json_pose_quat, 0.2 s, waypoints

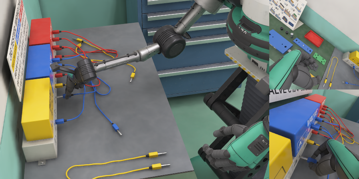R 612 -348 48, 37 -11 -92, -28 -96 0, 1, tips 15 36 124, 16 59 125, 7 45 62, -10 43 56, -22 42 51. L 422 304 318, 14 -81 -57, -81 -42 40, 25, tips 15 -26 124, 21 -67 126, 4 -67 125, -12 -68 122, -27 -69 109. Base. Camera 804 769 939, -30 -72 -62, -91 41 -3
{"right": {"position": [0.612, -0.348, 0.048], "rotation": [0.029, 0.971, -0.139, 0.194], "gripper": 0.001, "thumb": [0.015, 0.036, 0.124], "index": [0.016, 0.059, 0.125], "middle": [0.007, 0.045, 0.062], "ring": [-0.010, 0.043, 0.056], "little": [-0.022, 0.042, 0.051]}, "left": {"position": [0.422, 0.304, 0.318], "rotation": [0.379, 0.798, -0.381, 0.271], "gripper": 0.025, "thumb": [0.015, -0.026, 0.124], "index": [0.021, -0.067, 0.126], "middle": [0.004, -0.067, 0.125], "ring": [-0.012, -0.068, 0.122], "little": [-0.027, -0.069, 0.109]}, "base": [0.000, 0.000, 0.000]}

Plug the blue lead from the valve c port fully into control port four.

{"right": {"position": [0.616, -0.349, 0.049], "gripper": 0.000, "thumb": [0.017, 0.051, 0.118], "index": [0.018, 0.043, 0.119], "middle": [0.007, 0.044, 0.063], "ring": [-0.010, 0.044, 0.056], "little": [-0.021, 0.042, 0.051]}, "left": {"gripper": 0.026, "little": [-0.027, -0.070, 0.109]}}
